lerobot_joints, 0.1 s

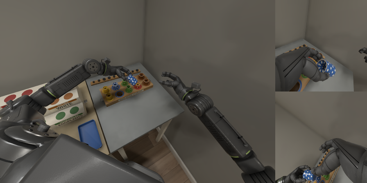R joints 35 29 -51 109 37 -23 107, 526 60 254, 2 100 0, 98 -2 -17, 55, tips 12 5 104, 20 73 106, 6 73 105, -9 34 53, -18 33 47. L joints 18 62 -18 108 88 -48 49, 514 240 202, -1 -83 -56, -97 -12 20, 34, tips 13 -14 104, 20 -61 105, 5 -62 105, -8 -35 47, -19 -35 42. Torso joints 753. Base. Head 22 51. Camera 124 30 618, 59 24 -77, 37 -93 0
{"right_j1.pos": 35.2, "right_j2.pos": 29.0, "right_j3.pos": -50.5, "right_j4.pos": 108.7, "right_j5.pos": 36.9, "right_j6.pos": -22.8, "right_j7.pos": 107.2, "right_grip.pos": 69, "right_thumb_x.pos": 12.4, "right_thumb_y.pos": 4.8, "right_thumb_z.pos": 104.3, "right_index_x.pos": 20.2, "right_index_y.pos": 73.1, "right_index_z.pos": 105.6, "right_middle_x.pos": 5.5, "right_middle_y.pos": 72.6, "right_middle_z.pos": 105.1, "right_ring_x.pos": -8.6, "right_ring_y.pos": 33.6, "right_ring_z.pos": 53.1, "right_little_x.pos": -18.3, "right_little_y.pos": 33.3, "right_little_z.pos": 47.5, "left_j1.pos": 17.7, "left_j2.pos": 61.9, "left_j3.pos": -18.1, "left_j4.pos": 108.0, "left_j5.pos": 88.2, "left_j6.pos": -48.4, "left_j7.pos": 49.3, "left_grip.pos": 43, "left_thumb_x.pos": 12.9, "left_thumb_y.pos": -14.4, "left_thumb_z.pos": 104.3, "left_index_x.pos": 20.4, "left_index_y.pos": -61.2, "left_index_z.pos": 105.1, "left_middle_x.pos": 4.8, "left_middle_y.pos": -61.6, "left_middle_z.pos": 105.3, "left_ring_x.pos": -8.2, "left_ring_y.pos": -35.2, "left_ring_z.pos": 47.4, "left_little_x.pos": -18.5, "left_little_y.pos": -35.3, "left_little_z.pos": 42.4, "t1.pos": 753.1, "forward.pos": 0.0, "left.pos": 0.0, "turn_left.pos": 0.0, "pan.pos": 22.0, "tilt.pos": 50.6}

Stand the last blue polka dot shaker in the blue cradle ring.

{"right_j1.pos": 35.2, "right_j2.pos": 29.0, "right_j3.pos": -50.5, "right_j4.pos": 108.7, "right_j5.pos": 36.9, "right_j6.pos": -22.8, "right_j7.pos": 107.3, "right_grip.pos": 69, "right_thumb_x.pos": 12.4, "right_thumb_y.pos": 5.3, "right_thumb_z.pos": 104.3, "right_index_x.pos": 20.2, "right_index_y.pos": 73.4, "right_index_z.pos": 105.6, "right_middle_x.pos": 5.5, "right_middle_y.pos": 72.2, "right_middle_z.pos": 105.0, "right_ring_x.pos": -8.6, "right_ring_y.pos": 33.6, "right_ring_z.pos": 54.9, "right_little_x.pos": -18.2, "right_little_y.pos": 33.5, "right_little_z.pos": 48.8, "left_j1.pos": 20.5, "left_j2.pos": 66.8, "left_j3.pos": -22.6, "left_j4.pos": 110.6, "left_j5.pos": 74.0, "left_j6.pos": -53.5, "left_j7.pos": 52.5, "left_grip.pos": 25, "left_thumb_x.pos": 14.7, "left_thumb_y.pos": -35.6, "left_thumb_z.pos": 99.4, "left_index_x.pos": 19.2, "left_index_y.pos": -51.7, "left_index_z.pos": 103.1, "left_middle_x.pos": 4.7, "left_middle_y.pos": -51.1, "left_middle_z.pos": 102.3, "left_ring_x.pos": -8.3, "left_ring_y.pos": -35.7, "left_ring_z.pos": 46.9, "left_little_x.pos": -18.3, "left_little_y.pos": -35.5, "left_little_z.pos": 42.2, "t1.pos": 753.1, "forward.pos": -0.2, "left.pos": -0.1, "turn_left.pos": 0.0, "pan.pos": 21.8, "tilt.pos": 50.6}
